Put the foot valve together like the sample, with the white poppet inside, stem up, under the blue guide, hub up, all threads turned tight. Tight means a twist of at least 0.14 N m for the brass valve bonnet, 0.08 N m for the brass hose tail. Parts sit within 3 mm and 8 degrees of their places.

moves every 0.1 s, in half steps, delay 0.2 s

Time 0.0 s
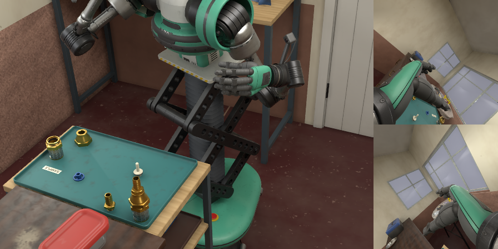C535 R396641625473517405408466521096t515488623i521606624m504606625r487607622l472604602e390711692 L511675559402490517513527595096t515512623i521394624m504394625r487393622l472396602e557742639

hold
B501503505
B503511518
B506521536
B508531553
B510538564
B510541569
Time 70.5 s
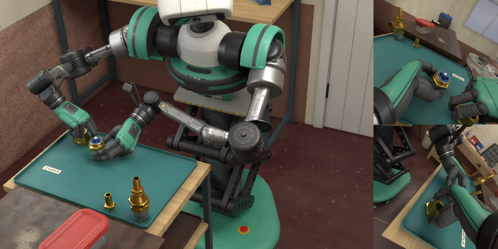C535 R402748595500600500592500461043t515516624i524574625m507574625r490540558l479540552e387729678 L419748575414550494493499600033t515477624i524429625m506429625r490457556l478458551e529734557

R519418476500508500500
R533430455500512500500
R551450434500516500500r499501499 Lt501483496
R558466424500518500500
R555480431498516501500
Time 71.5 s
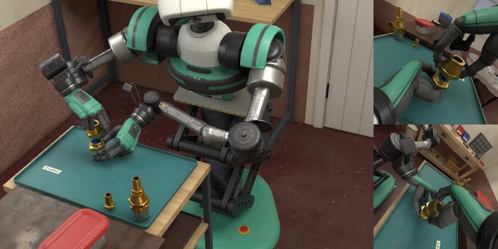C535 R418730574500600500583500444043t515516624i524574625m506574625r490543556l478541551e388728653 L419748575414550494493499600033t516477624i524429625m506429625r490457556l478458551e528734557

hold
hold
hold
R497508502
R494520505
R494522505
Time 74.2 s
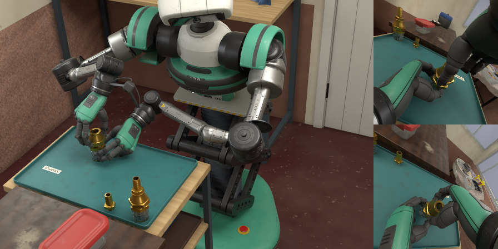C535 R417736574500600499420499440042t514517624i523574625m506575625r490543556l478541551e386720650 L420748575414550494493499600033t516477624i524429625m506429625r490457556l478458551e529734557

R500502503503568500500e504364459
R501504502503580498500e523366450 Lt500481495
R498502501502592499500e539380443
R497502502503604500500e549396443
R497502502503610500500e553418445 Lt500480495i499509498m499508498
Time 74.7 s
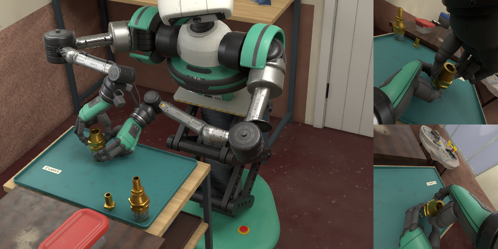C535 R417736575500600499400500502042t515517624i523574625m506574625r490543556l478541551e389687639 L420748575414550494493499600033t516477624i524429625m506429625r490457556l478458551e529734557

R498502501500614500500e554436452 Le500494500
R500502503501608502500e558432461
R500502503501586502500e577406472
R497502502501562502500e588398481
R494500502500548500500e589414485
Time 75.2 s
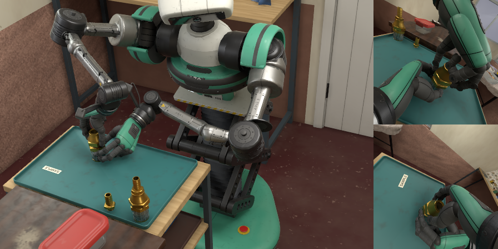C535 R418736575500600500439500579042t516517624i523574625m506574625r490543556l478541551e404667628 L419748575414550494493499600033t516477624i523429625m505429625r490457556l478458551e529734557

R494500502500538500500e572444486
R496500501500522500500
hold
hold
Rt503521496i500490498m500490497
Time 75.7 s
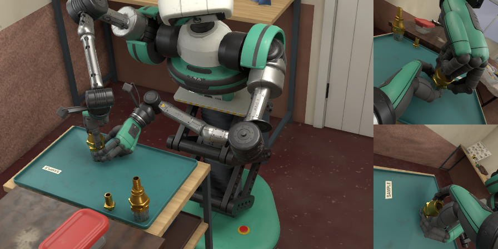C535 R418736575500600499463501593043t515516624i523574625m506574625r490543556l478541551e418654626 L419748575414550494493499600033t516477624i523429625m505429625r490457556l478458551e528734557

R497502502t502514498i500494499m500493498
Rt500503500i500498500m500498500
R497502502501496502500t500499500i499501500m500501500
Rt500499500i499502500m500502500 Lt499481495i500509498
Rt501499500i500503500m500503500
R500500500t501499500i500503500m500503500
R500500500500490500500t501495500i500507500m500507500r500499502l500499502
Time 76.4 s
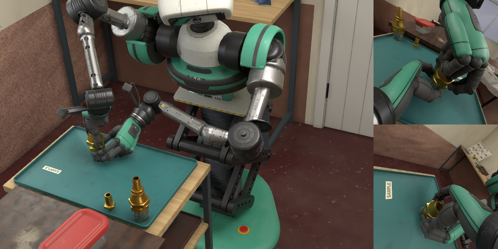C535 R417736575500600500462500592047t514513624i523575625m506575625r490543556l478541551e418654626 L419748575414550494493499600033t515477624i524429625m505429625r490457556l478458551e528734557

R500500500500464500500t501493500i500508500m500508500r500496503l501497503e493496510
R501500502502432499500t500497500i501506500r500499505l501498505e480496523
R504500502502406499500r500499503e458504534
R503500500502392499500r500501505l500500502e445510547
R503500500500388497500t500501500l500500502e432520556
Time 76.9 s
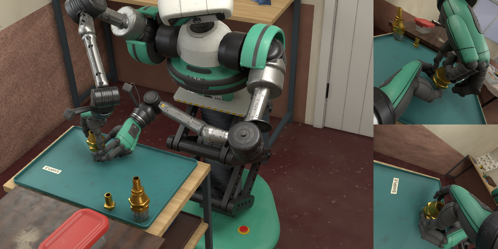C535 R417737575500600500434500575061t515508625i523584625m506584625r490541560l479539555e413654630 L419748575414550494493499600033t516477624i524429625m505429625r490457556l478458551e528734557

R503500500499388498500e422536566
R503498500499388498500r500500502l500500502e417550575
R503502500500386500500e423556583
R500500500500386500500r500499501l501500502e431556597
R500500500500386500500r500499501
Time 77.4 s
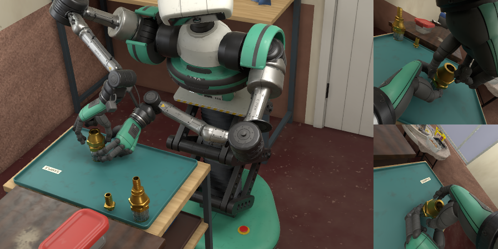C535 R418737575501600500401501486061t515509625i524585625m506585625r490541565l478539558e395664647 L419748575414550494493499600033t515477624i524429625m505429625r490457556l478458551e528734557

R502500499499386498500
R502500499499388498500e460578603
R500500500499392498500
R498500501499396498500
R497500500499400498500
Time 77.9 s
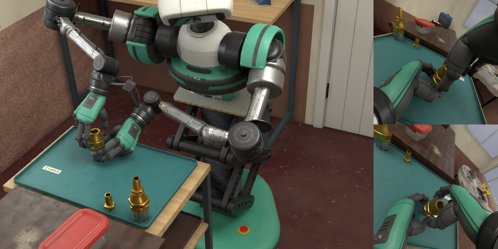C535 R418736575500600500458500409061t515509625i524585625m506585625r490540566l479539560e383681672 L419748575414550494493499600033t515477624i524429625m505429625r490457556l478458551e528734557

R499500498500404497500
R499500498500406497500
R500500497500406497500e494520475
R499502498500404497500
R499502498502396499500
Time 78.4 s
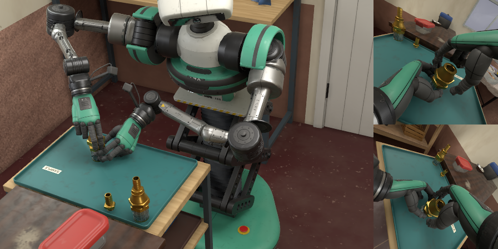C535 R418736575499600500549500413061t515509625i524584625m506585625r490540566l479539560e382688675 L419748575414550494493499600033t515477624i524429625m505429625r490457556l478458551e528734557

R500500497500392500500t500503500i500496500m500496500
R503500500499400498500t500509500i500490500m500491500
R503500500499420498500t500511500i500488500m500490500
R501502502500454500500t500501500i500501500m501500500
R500500500t500504499i500501500m500499499r500500499l500500498 Lt498481495m501507498
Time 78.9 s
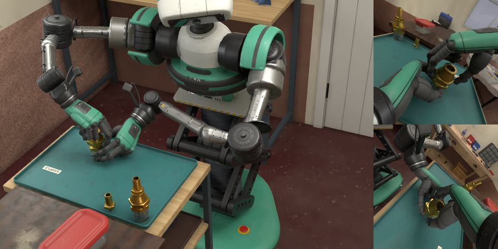C535 R418736575500600500597500474048t515514625i524577626m506578625r490540566l479539560e382690658 L419748575413550494493499600033t515477624i524429625m505429625r490457556l478458551e528735557

Rt500515497i499496499m500495498r500500497l500500497
R500500500500510500500t502527494i499486497m499486496
R500500500500540500500t501524495r500500497l501500497e495496534
R500500500501570502500t502525495i499487498m500485497r500500497
R500498500500596503500t502525494m500486497r500500497l501501498
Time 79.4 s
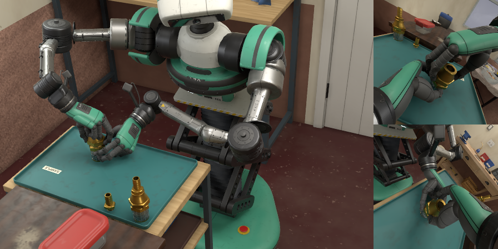C535 R418737575500600500598500482043t515518624i524576625m506576625r490540563l479539557e382690659 L419748575414550494493499600033t515476624i524429625m506428625r490457556l478458551e528734557

R500500500498606501500r500500497l500500498e496496581
R498500501497606500500l500500498
R500498503500602500500t501524494i499488498r500501497l500500498
R500498503500600500500
R501498502501598502500t502523495m499487497l500501499
